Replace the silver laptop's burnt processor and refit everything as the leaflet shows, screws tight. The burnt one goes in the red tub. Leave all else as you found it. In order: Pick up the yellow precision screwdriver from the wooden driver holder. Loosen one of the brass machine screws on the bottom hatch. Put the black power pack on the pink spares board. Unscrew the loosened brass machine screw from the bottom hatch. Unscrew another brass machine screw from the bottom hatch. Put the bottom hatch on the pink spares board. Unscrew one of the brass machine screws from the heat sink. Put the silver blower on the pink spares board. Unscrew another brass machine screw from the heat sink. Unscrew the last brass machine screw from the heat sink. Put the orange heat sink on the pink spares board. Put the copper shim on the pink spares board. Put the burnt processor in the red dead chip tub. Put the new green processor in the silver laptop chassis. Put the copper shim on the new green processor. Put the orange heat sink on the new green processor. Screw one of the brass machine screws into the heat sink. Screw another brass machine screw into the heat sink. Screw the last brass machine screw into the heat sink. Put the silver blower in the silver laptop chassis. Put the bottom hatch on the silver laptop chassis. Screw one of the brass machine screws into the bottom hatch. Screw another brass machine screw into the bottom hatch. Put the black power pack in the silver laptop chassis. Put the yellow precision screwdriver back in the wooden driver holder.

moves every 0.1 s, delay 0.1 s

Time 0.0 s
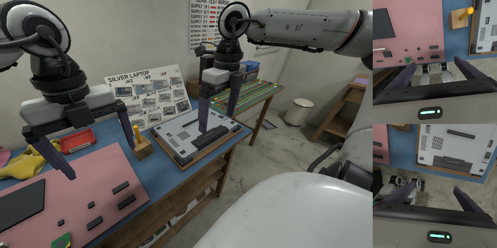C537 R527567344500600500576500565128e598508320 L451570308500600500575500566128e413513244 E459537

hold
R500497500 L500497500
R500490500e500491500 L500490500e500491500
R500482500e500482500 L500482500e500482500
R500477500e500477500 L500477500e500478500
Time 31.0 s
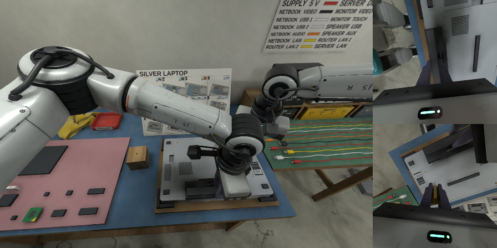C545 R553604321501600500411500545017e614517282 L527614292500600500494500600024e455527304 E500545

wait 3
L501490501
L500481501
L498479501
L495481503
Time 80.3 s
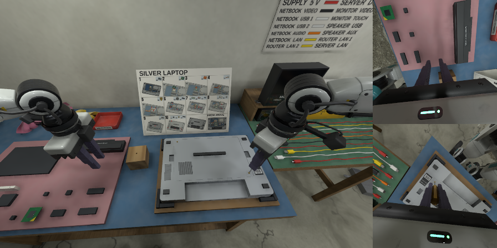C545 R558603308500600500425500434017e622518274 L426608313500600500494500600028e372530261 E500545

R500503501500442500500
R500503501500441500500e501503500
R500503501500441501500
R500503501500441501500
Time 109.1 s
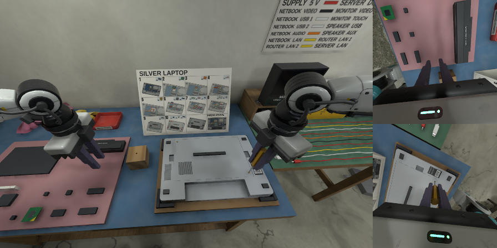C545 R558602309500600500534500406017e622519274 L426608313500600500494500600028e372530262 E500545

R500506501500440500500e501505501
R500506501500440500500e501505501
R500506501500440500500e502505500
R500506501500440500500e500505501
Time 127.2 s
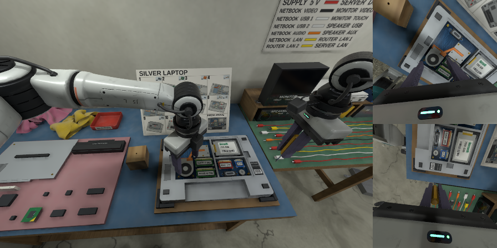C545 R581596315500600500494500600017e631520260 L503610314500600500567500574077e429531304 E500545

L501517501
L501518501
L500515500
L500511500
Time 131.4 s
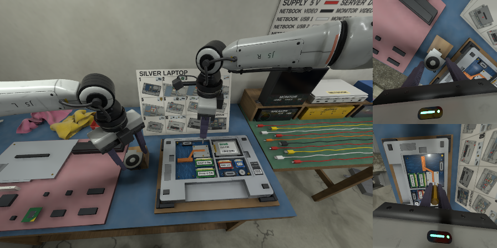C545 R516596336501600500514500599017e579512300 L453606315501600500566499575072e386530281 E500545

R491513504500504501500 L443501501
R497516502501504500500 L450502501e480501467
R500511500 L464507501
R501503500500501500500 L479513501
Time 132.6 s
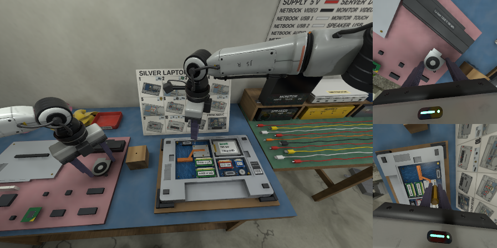C545 R510602338500600500521500598017e573516302 L422622316500600500566500575072e372536262 E500545

hold
hold
L500502499
hold
L500500500500500500500
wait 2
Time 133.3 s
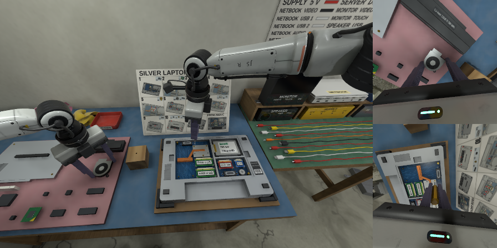C545 R510602338500600500521500598017e573516302 L422623316500600500566499575072e372537262 E500545

hold
L500500500500500500510
L500500500500500500505
hold
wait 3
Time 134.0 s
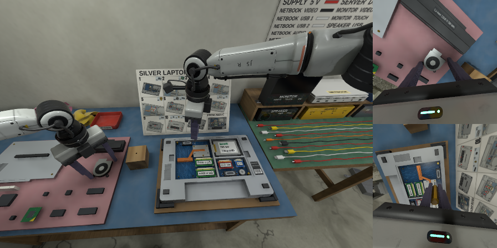C545 R510602338500600500521500598017e573516302 L422623316500600500566499575078e372537262 E500545

hold
L500498500
L500496500
L500493499
L500492499
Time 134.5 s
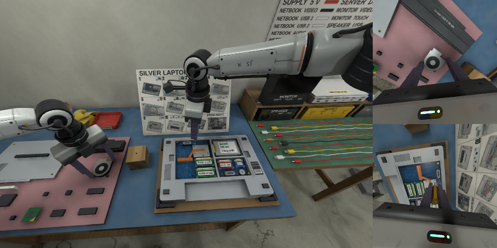C545 R510602338500600500521500598017e573516302 L422622316500600500566500575077e372536262 E500545

L500483500
L500472500500499500460
L501472500500494500460
L502479499499486500460
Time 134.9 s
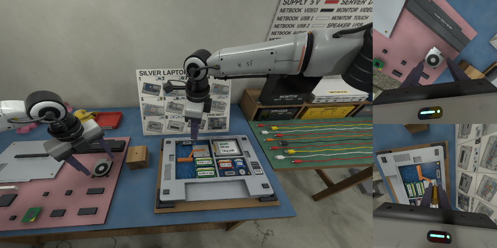C545 R510602338500600500521500598017e573516302 L422615315500600501566499575077e372535261 E500545

L504488498499476500500
L505495497500467500500
L505499497500465500500
L504500497500468500500e500497500
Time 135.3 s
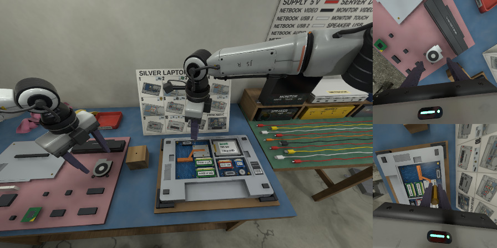C545 R510602338500600500521500598017e573516302 L424608315500600500536500593077e372533261 E500545

L503499497500475500500
L503499498500481500468
L502500499500489500500
hold
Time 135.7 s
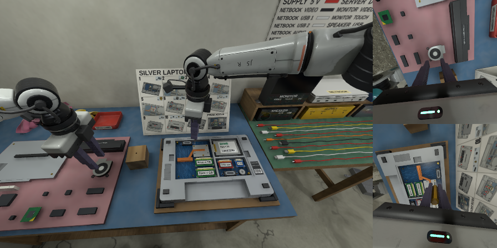C545 R510601338500600500521500598017e573516302 L425608314500600500501500600037e372532261 E500545

hold
hold
hold
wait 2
R499504499
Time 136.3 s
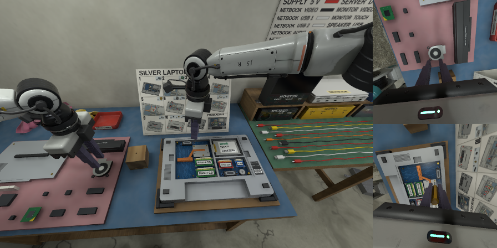C545 R510601338500600500521500598017e573516302 L425608313500600500494500600026e372532261 E500545

R499507499
R499507500
R499504501
R500504500
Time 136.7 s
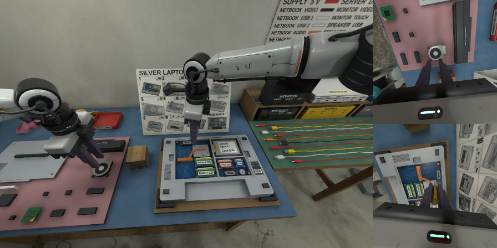C545 R510604338500600500521500598017e572517302 L425608313500600500494500600026e372532261 E500545

R500504500500496500500
R500504499500475500500
R501504499500453500500
R501505499500443500500
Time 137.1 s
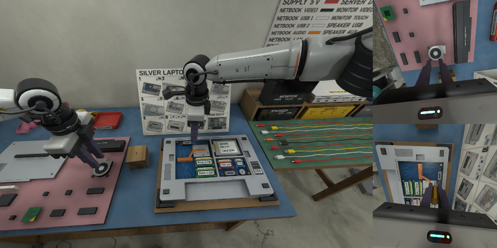C545 R509605338500600500496500600017e573518302 L425608314500600500494500600026e372532261 E500545

R501505499499441500500
R501505500500440500500
R501505500500440500500
R501505500500441500500
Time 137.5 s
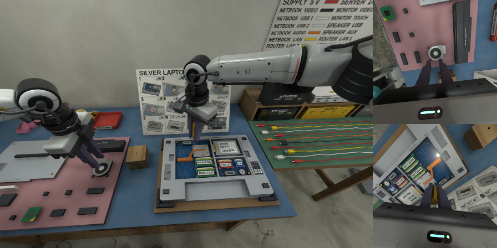C545 R510605338500600500420500560017e574521303 L425608314500600500494500600026e372532261 E500545

R501505500500441500500e502505501
R501505500500440500500
R501505501500440500500
R501505501499441501500
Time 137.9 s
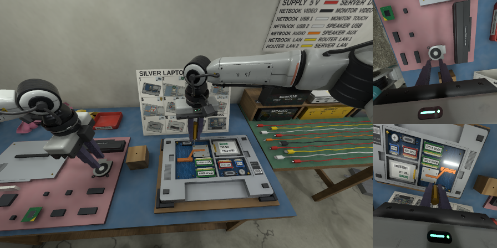C545 R510605338501600500403501475017e575524303 L425608314500600500494500600026e372532261 E500545

R501505501499441501500
R500505501500440501500
R500505501500440500500
R500505501500440500500
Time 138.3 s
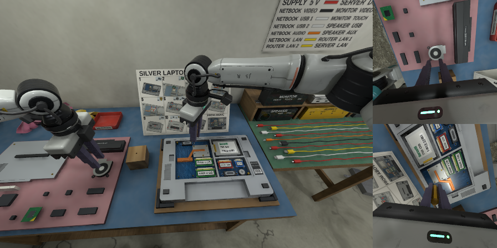C545 R510605338501600500458500409017e576527304 L425608314500600500494500600026e372532261 E500545

R500505501500440501500
R500505501499441501500e502504500
R499505501499441500500
R499505500500440500500
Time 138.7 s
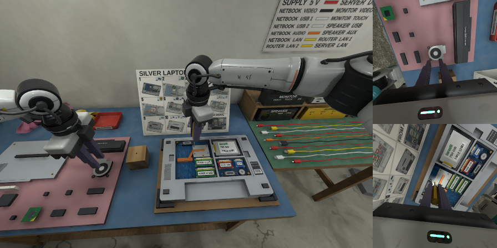C545 R510605339500600500544500410017e576529304 L425608314500600500494500600026e372532261 E500545

R499505500500440500500
R499505500499440500500
R499505500499440500500
R499505499499441500500
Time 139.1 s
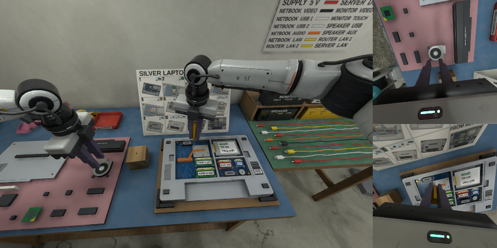C545 R510605339500600500598500479017e576530304 L425608314500600500494500600026e372532261 E500545

R499505499499441500500
R500505499499440500500
R500505499499444500500
R500505499500465500500e500499500
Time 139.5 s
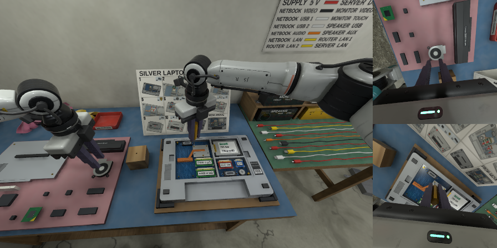C545 R510605339500600500578500562017e576532304 L425608314500600500494500600026e372532261 E500545

Re500499500
hold
R501505500499500500500 L500500501
hold
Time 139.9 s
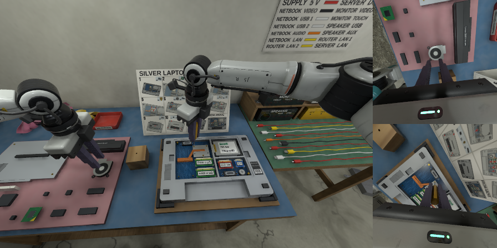C545 R510605339500600501564499577017e576531304 L425608314500600500494500600026e372532261 E500545

hold
R500500499
R500495500500504500500
R500494500500524500500
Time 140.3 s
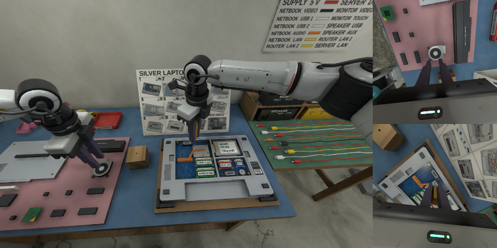C545 R510605338500600500565500576017e576531304 L425608314500600500494500600026e372532261 E500545

R500497500500546500500
R501500500500556500500
R501500501500558500500
R501500500500559500500
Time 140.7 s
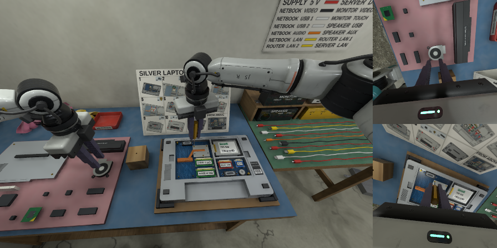C545 R510603338500600500598500519017e576530304 L425608314500600500494500600026e372532261 E500545

R500500500500559500500e500494499
R500500500500558500500
R500499500500558501500
R501500499500558500500
